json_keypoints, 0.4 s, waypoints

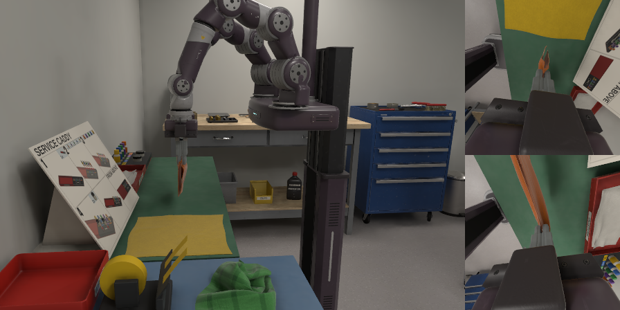R 415 85 157, 0 0 -100, 100 -4 0, 3. L 411 272 159, 1 0 -100, 100 -7 1, 4. Base. Camera 389 1393 431, -12 -97 -22, -99 12 1
{"right": {"points": [415.4, 84.4, 276.7, 403.2, 85.2, 156.8, 426.4, 84.2, 156.7]}, "left": {"points": [410.1, 271.6, 279.0, 422.6, 271.0, 159.1, 399.1, 272.7, 158.9]}, "base": [0.0, 0.0, 0.000]}

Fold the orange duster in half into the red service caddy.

{"right": {"points": [429.3, 57.1, 290.4, 423.5, 56.9, 170.1, 443.5, 56.1, 170.8]}, "left": {"points": [426.7, 243.8, 291.5, 443.6, 243.0, 172.1, 418.8, 244.6, 171.1]}}
